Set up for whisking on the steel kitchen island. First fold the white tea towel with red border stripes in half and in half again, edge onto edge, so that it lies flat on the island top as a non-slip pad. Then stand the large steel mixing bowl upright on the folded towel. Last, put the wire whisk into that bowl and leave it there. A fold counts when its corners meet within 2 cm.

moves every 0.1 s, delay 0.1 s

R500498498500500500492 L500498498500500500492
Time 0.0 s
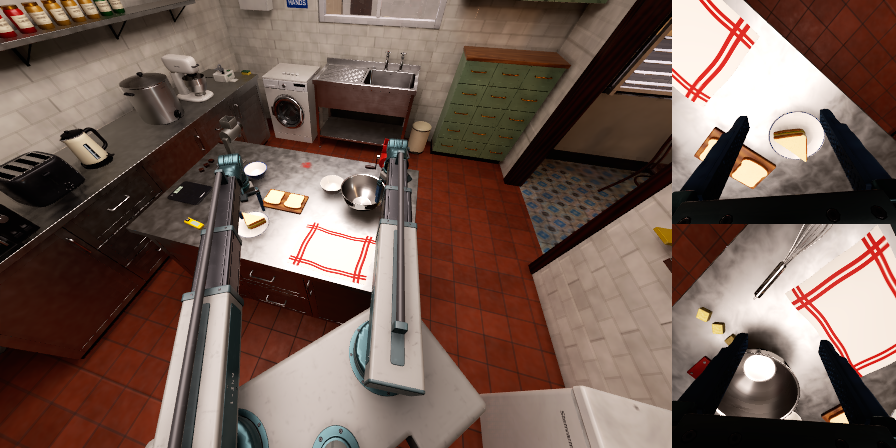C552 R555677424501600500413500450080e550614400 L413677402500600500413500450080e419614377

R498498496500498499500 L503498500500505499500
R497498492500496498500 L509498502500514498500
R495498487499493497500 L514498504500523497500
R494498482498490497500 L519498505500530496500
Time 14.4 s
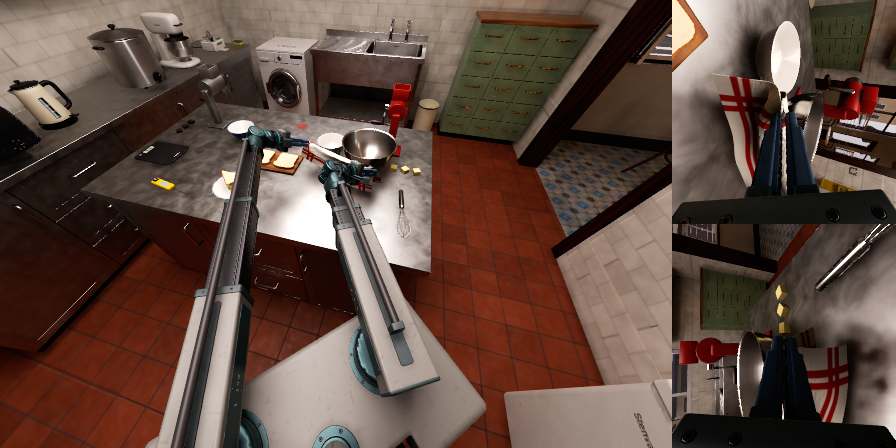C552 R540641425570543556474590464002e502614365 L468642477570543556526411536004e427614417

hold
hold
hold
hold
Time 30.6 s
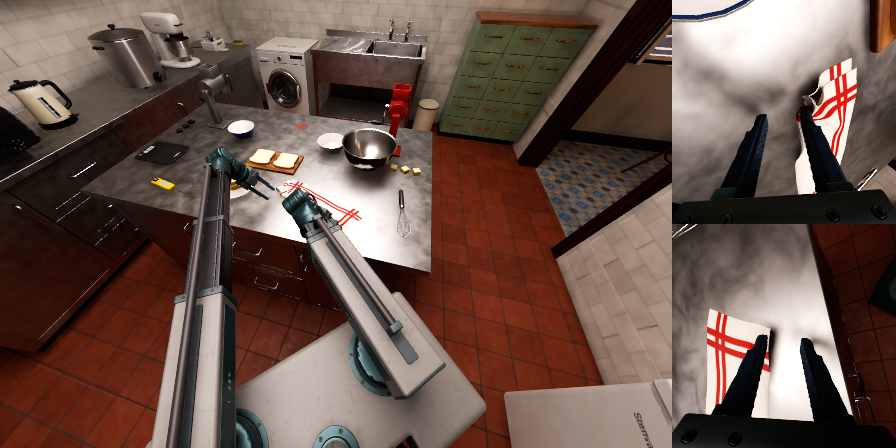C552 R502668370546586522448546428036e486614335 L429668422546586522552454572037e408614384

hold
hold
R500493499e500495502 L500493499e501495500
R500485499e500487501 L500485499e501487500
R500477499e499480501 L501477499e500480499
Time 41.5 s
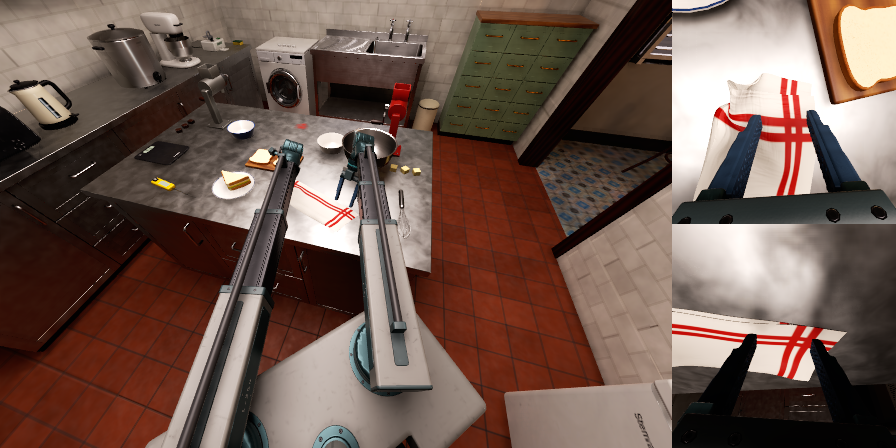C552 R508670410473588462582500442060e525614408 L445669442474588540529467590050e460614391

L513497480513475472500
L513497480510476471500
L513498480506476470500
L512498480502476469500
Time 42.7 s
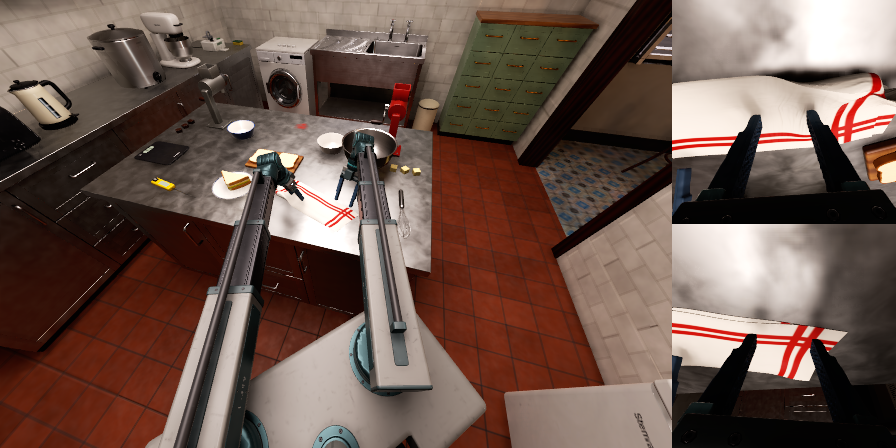C552 R508670410473588462582500442060e525614408 L458673423521593530419500558050e446614379

hold
L500498498
hold
hold
L499500498498499502500
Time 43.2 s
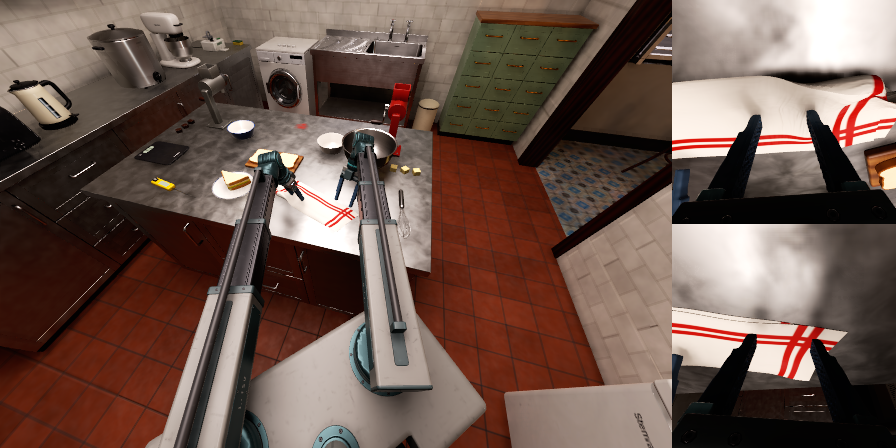C552 R508670410473588462582500442060e525614408 L458673423521593529419500558050e446614379

L499502498495499504500
L500503499495500504500
L500501499496500503500
L500500498497500502500
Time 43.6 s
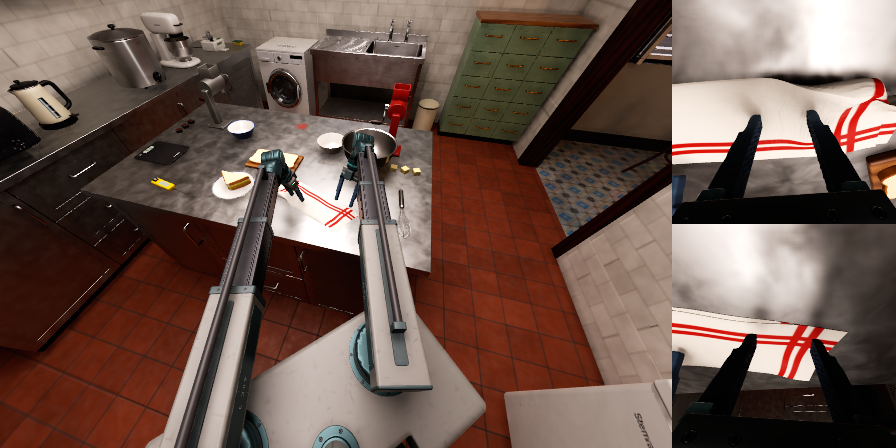C552 R508670410473588462582500442060e525614408 L458674423516596524418499558050e449614383

L500499498498500501500
hold
hold
hold
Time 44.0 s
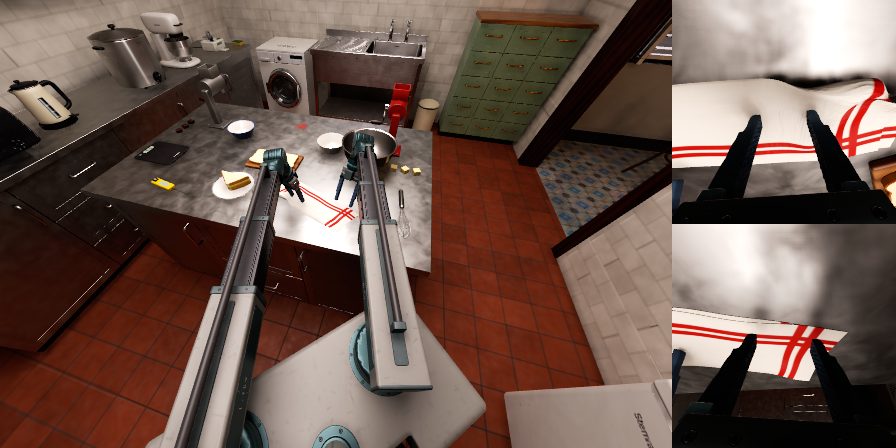C552 R508670410473588462582500442060e525614408 L458675423515597521418500558050e449614384

L500499499499500500500
hold
hold
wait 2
L500499499500500501500
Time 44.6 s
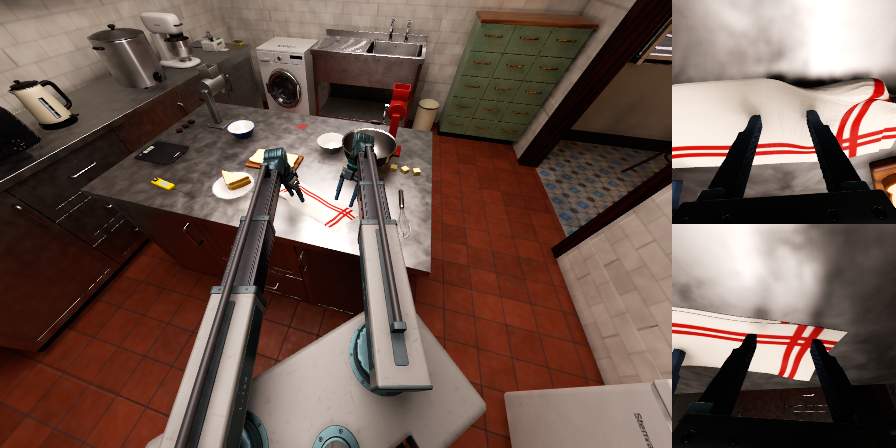C552 R508670410473588462582500442060e525614408 L458675423514597520418500558050e450614385

L500499499499500501500
hold
hold
R500499499
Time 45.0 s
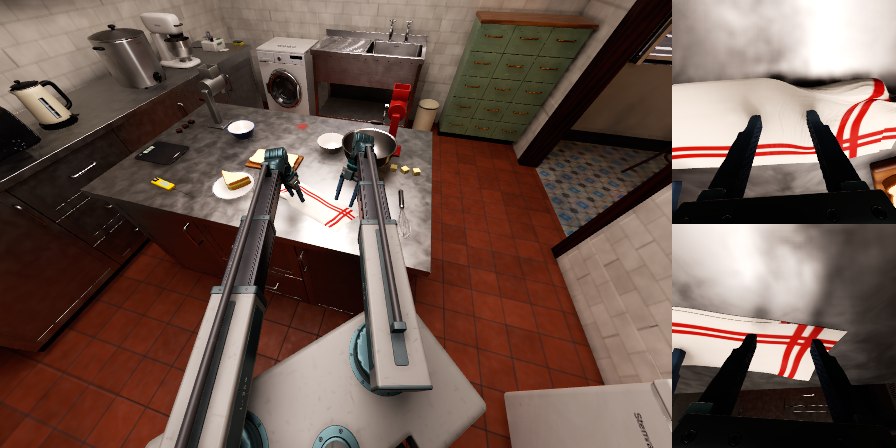C552 R508669410473588462582500442060e525614409 L458675423514597520418500558050e450614386

hold
L498499498
L496499496500499500500
L495499494500497500500
L494499493500497500500
L493499493500497500500
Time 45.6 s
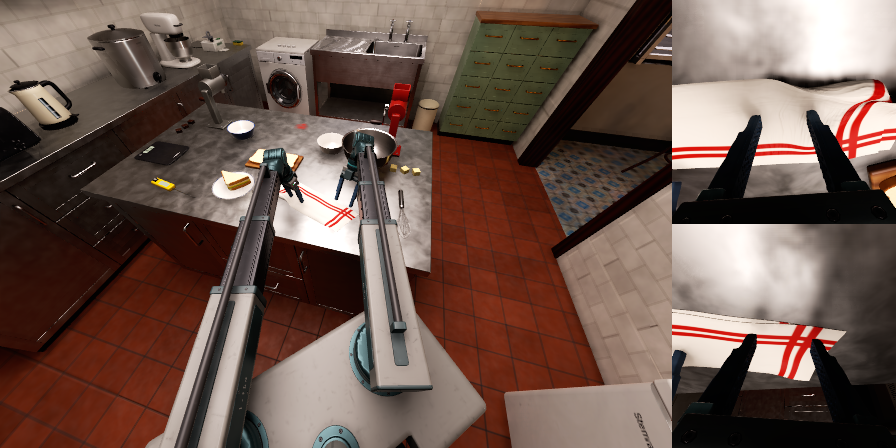C552 R508669410473588462582500442060e525614409 L456675422513597520417500555050e449614384

L493499493500497500500
L495499494
L497499496
hold
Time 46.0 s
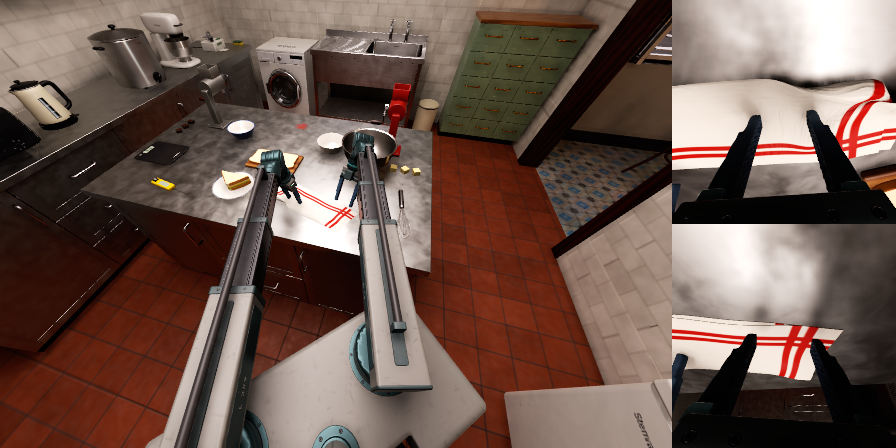C552 R508670410473588462582500442060e525614409 L455675420513597521415500553050e448614382

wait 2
R492500504501500499490 L499496499504499498500
R482501510502501498500 L501492498508499495500
R473501516503501498500 L508490491510501494500
R468502519503500497500 L517489483510502494500
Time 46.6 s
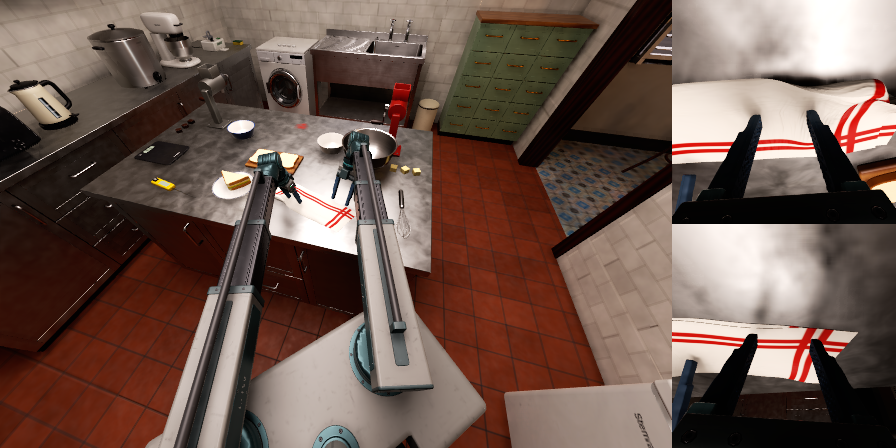C552 R502671414474590464581500442050e519614411 L456673418518594529415500553050e446614375

R467503520504500497500 L525492477506503496500
R469504518505500497500 L528497474502504499500
R476504514506500496500 L525501478497503502500
R483503510506500496500 L519504483494502504500
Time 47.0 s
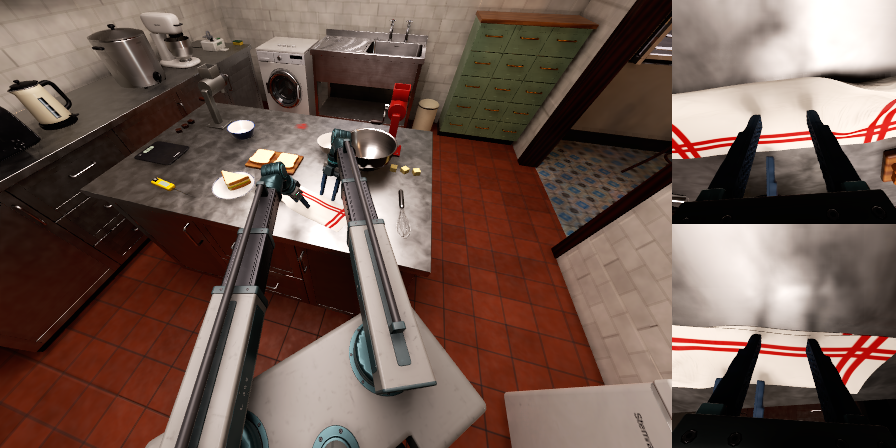C552 R489673422480593470581499442050e505614416 L467672409522592532418500557050e454614364

R491501505504500498500 L510502490
L503500496
hold
hold
hold
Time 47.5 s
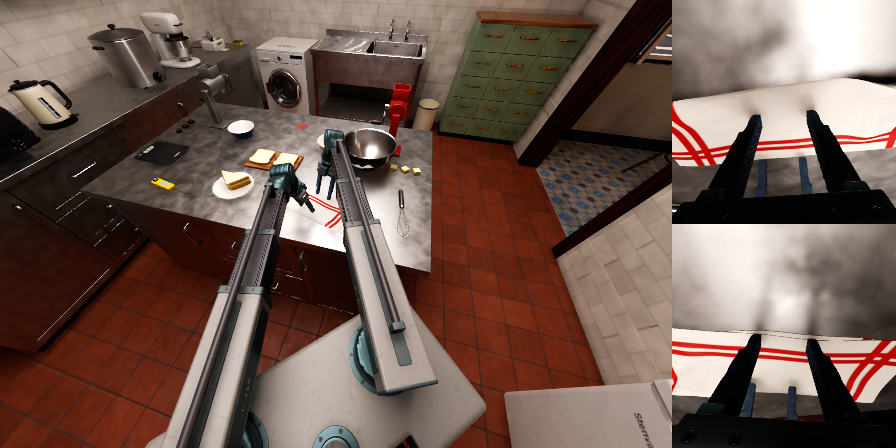C552 R487674424481595474581500442050e502614415 L470673407520594528418500558050e457614364

hold
hold
R500498498
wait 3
R503499497501500499500 L503500496498500501500
R505500495503500498500 L505501494497500502500
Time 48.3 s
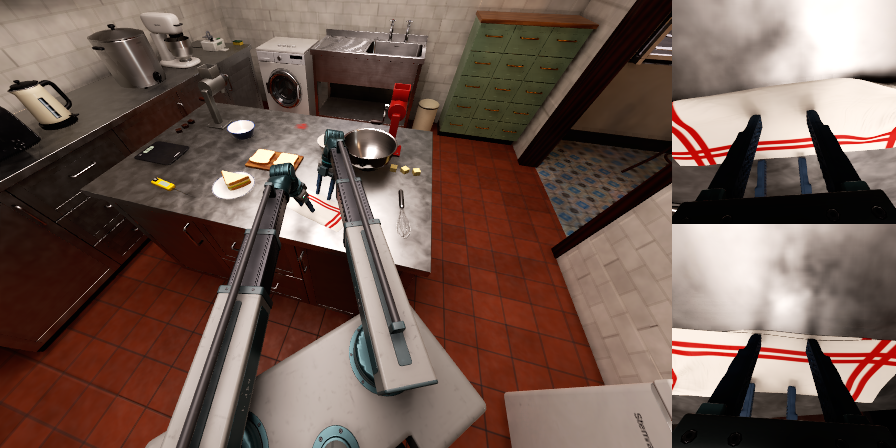C552 R487674423481595474581500442050e502614415 L470673407520594528418500558050e458614364

R504501495504500497500 L504500495
R501501497504500497500
R499500499503500498500
R499500499503500498500
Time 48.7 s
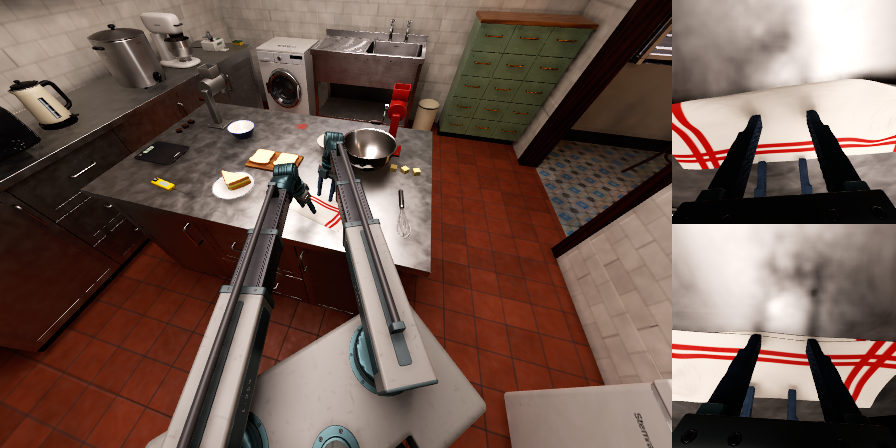C552 R488675422485597479581500442050e502614411 L472674405518595525418500558050e459614364

hold
R500499499502500499500
hold
hold
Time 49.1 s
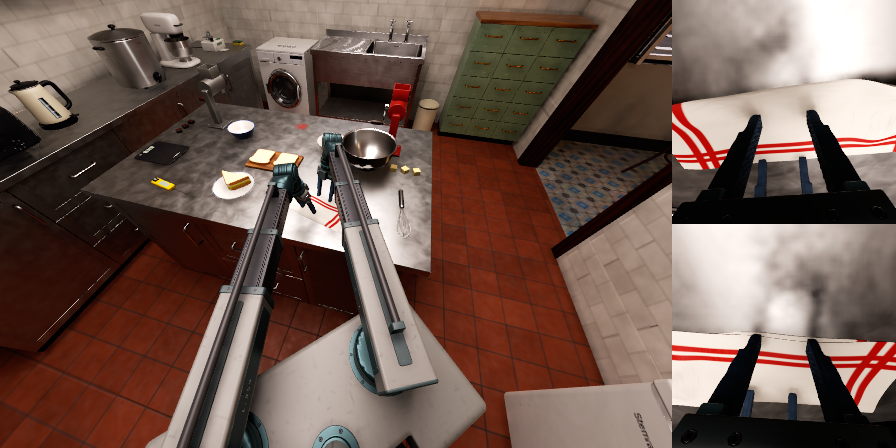C552 R488675423487597482581500442050e501614410 L471674406518595525418500558050e459614364

hold
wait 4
L500501499497500502500
L500503499494500504500
L501503500495500504500
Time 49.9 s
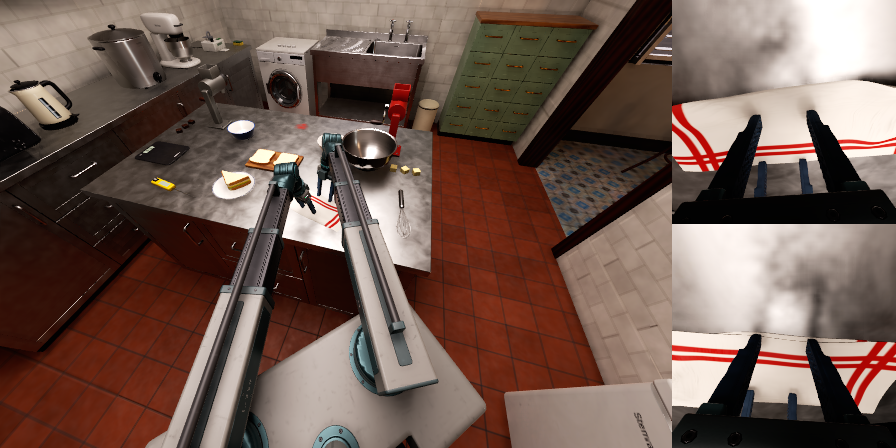C552 R488675423487597482581500442050e501614410 L471674406515596521418500558050e461614367

R500499499501500499500 L500501499497500503500
L500500499
hold
hold
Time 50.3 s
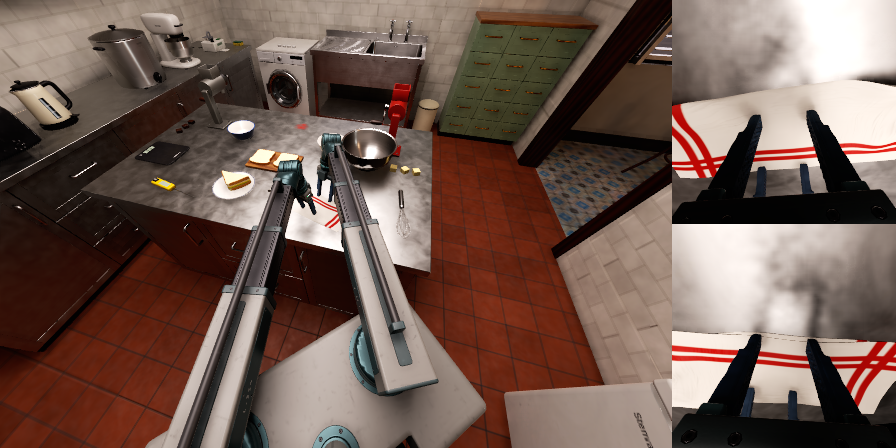C552 R488675423487598482581500442050e500614409 L471675406513597519418500558050e462614369

L499499498500499500500
L497499497500498500500
L496499496500497500500
R500499500 L496500496500496500500
L496500495499496500500
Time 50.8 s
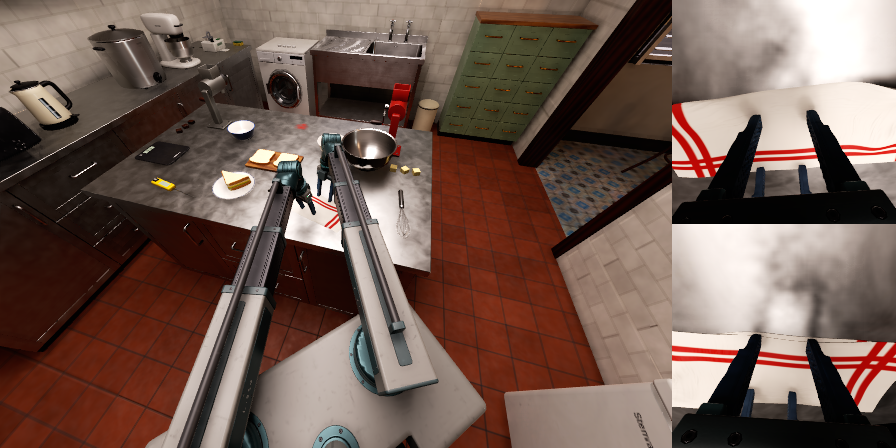C552 R488675423487598482581500442050e500614410 L471675405513597519416500555050e461614367

L495500496499497500500
hold
L497499497
hold
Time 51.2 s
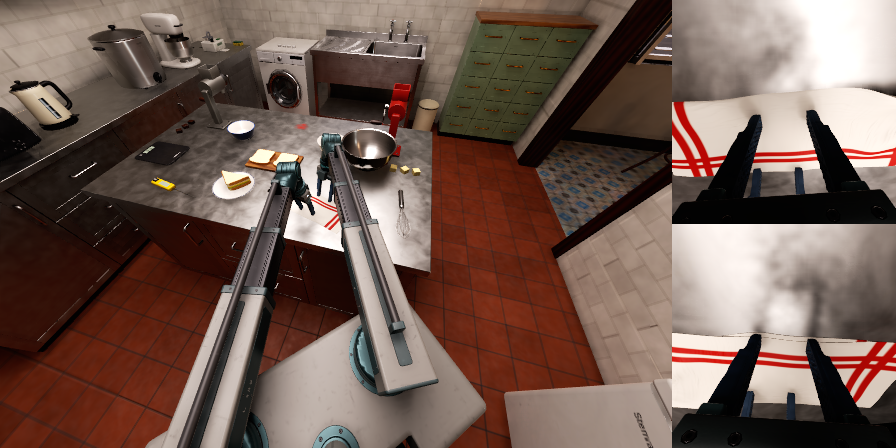C552 R488675423487598482582500442050e500614409 L470675404512597520415500552050e461614367

hold
L498496498505500498500
R501499500500500500500 L497492499510500494490
L491488506514501491490
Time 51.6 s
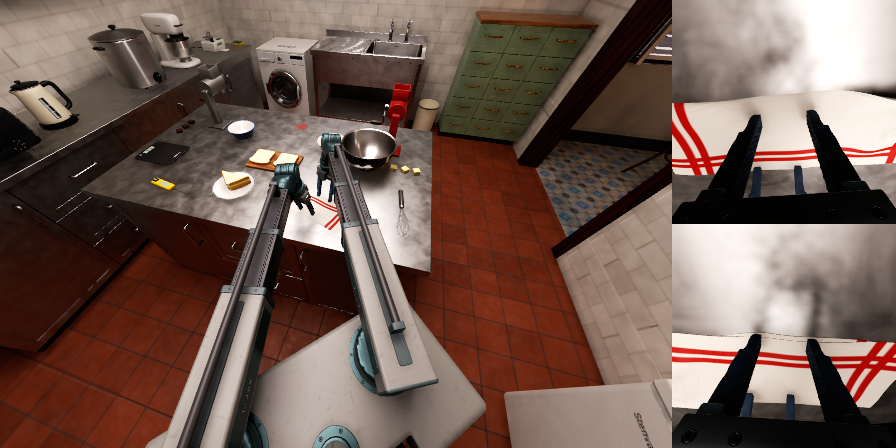C552 R488675423487598482582500442050e500614409 L469674404516595526415500552050e458614362

R500499500 L483484515516502490466
L473481524516502490500
L466480530514502491500
L462484533511502493500
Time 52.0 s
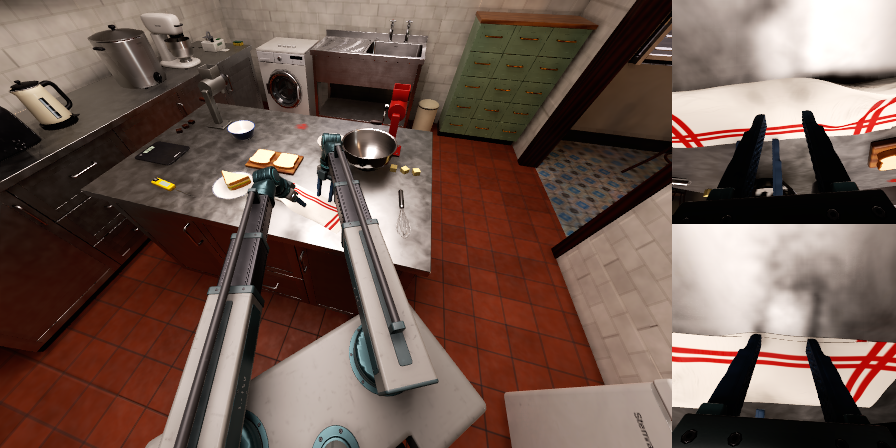C552 R488675423487598482582500442050e500614410 L459667413530584546416500555028e442614360

L460487533508502495500
L459491532505503497500
L459495530503502498500
L463497526501501499500
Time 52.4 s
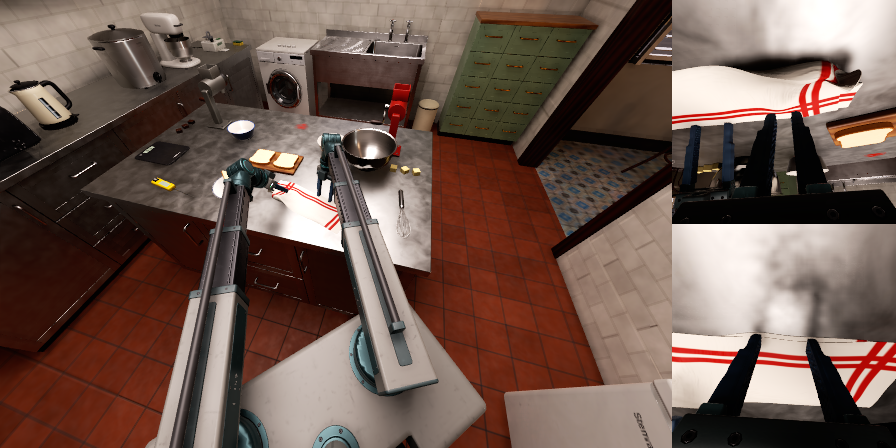C552 R488675423487598482582500442050e500614409 L439663429536578551418500558016e424614371

L468499522
L477499516
L485499510
L493499505
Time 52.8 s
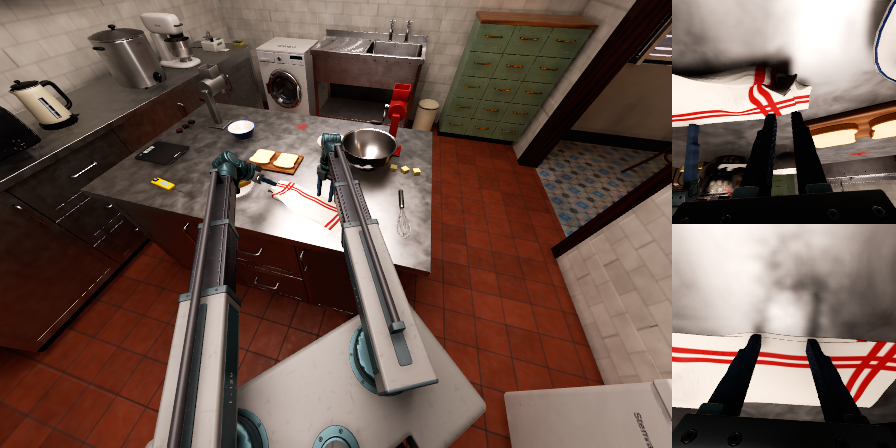C552 R488675423487598482582500442050e500614410 L430663435537578551419500558016e414614379

hold
hold
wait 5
L501499500500500500484
hold
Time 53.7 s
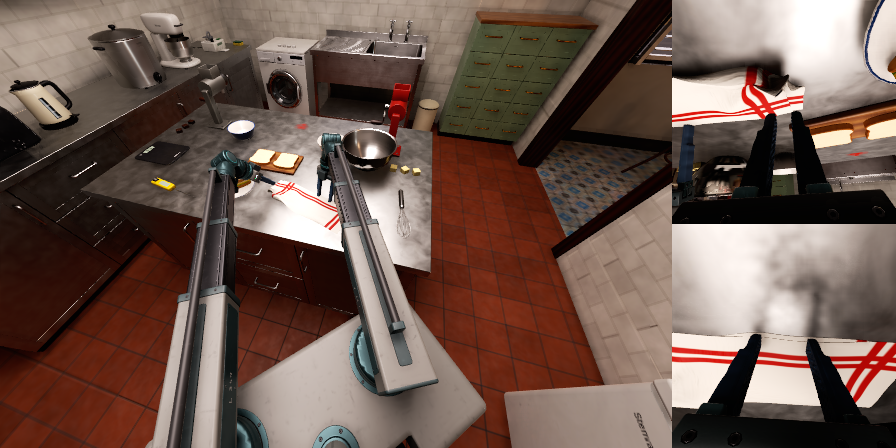C552 R488675423487598482582500442050e500614410 L430663435536578551419500558016e414614379

L500499499
hold
hold
hold
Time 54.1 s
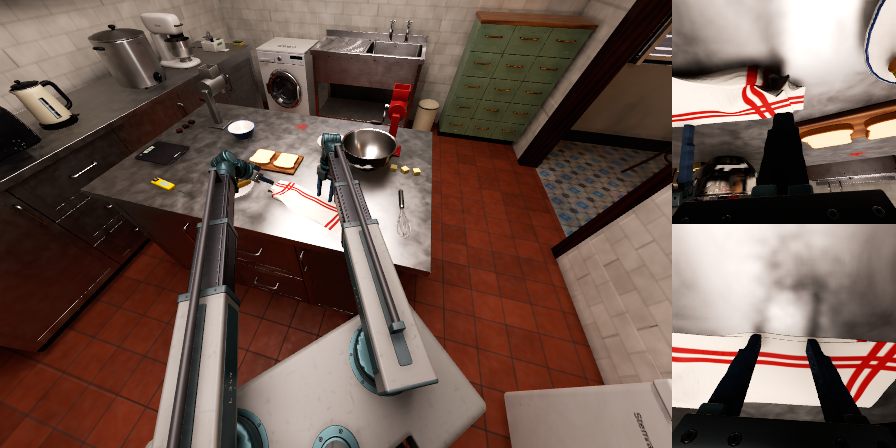C552 R488675423487598482582500442050e500614410 L430663435536578551419500558000e414614379

L500501500499500501500
L499504500497500502500
L499507499495500504500
L498511498493500506500
L497513496490500507500
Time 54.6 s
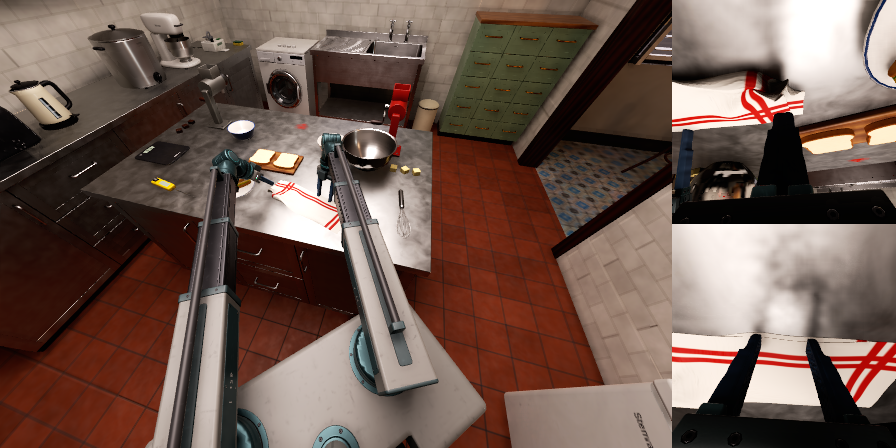C552 R488675423487598482582500442050e500614410 L429665435533582547419500558000e416614382

L495514494488500508500
L495513493488500508500
L495511493489500508500
L496509493490500507500
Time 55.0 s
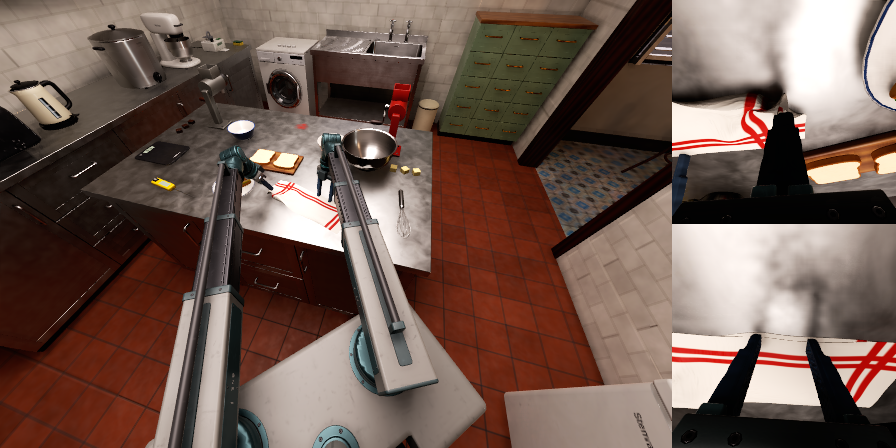C552 R488675422487598482582500442050e500614409 L427672433523592532418500558000e419614389

L498506495493500506500
L499504497495500504500
L499503499495500503500
L499502500496500502500
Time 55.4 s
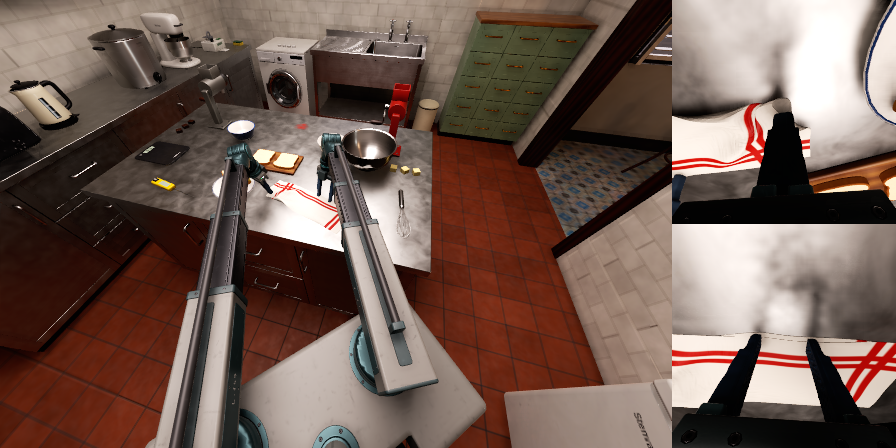C552 R488675422487598482582500442050e500614409 L426674431516596522419500558000e422614393

hold
L500500499
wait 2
L500500499500500501500
L500500499499500501500
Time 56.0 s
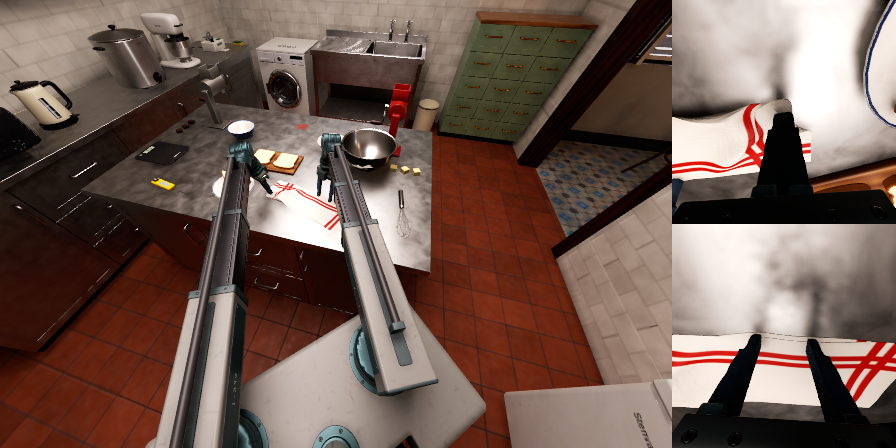C552 R488675423487598482582500442050e500614409 L426675431514597519418501558000e422614395

hold
hold
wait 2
L500500500500500501500
R500500500 L500501500499500502500
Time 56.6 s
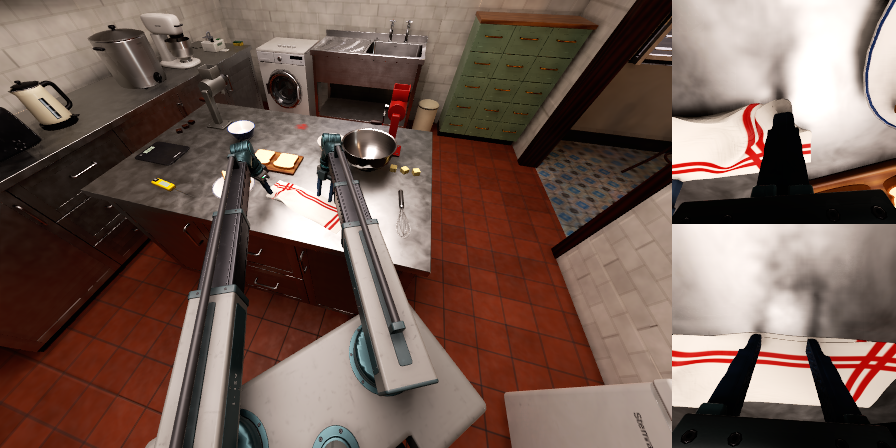C552 R488675423487598482582500442050e500614410 L426675432513597518418500558000e422614396

hold
R500500500500500500497
R500500501500500500490
R499500501500500500490
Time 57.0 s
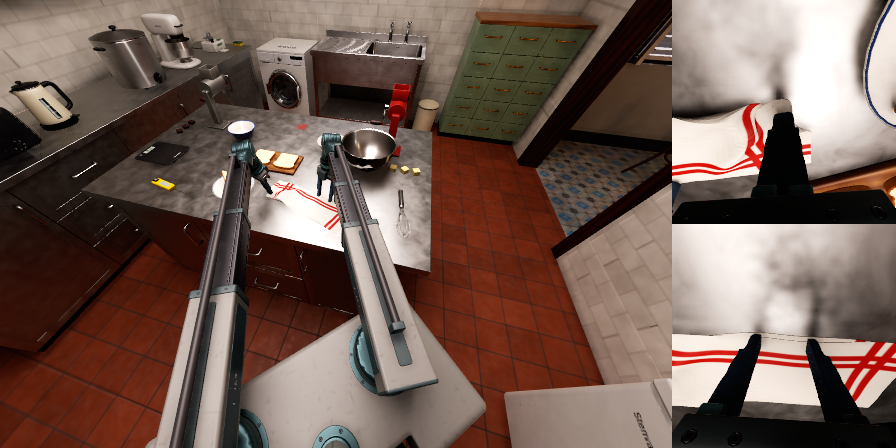C552 R488675423487598482582500442050e500614410 L426675432513598518418500558000e423614397

R499500500500500500490
R499500500500500500505
R500500501500500500510
hold
hold
